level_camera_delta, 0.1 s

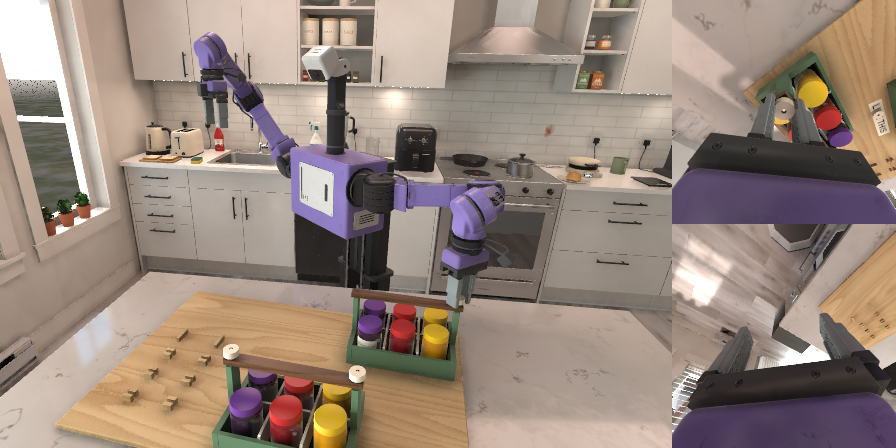R -369 162 1274, 0 100 0, 61 0 -79, 94. L 284 470 768, 0 100 0, -86 0 -52, 26. Base. Camera 1564, 1 36 93, 100 -2 0

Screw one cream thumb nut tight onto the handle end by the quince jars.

R500500501 L500499501500563499491 B500500500
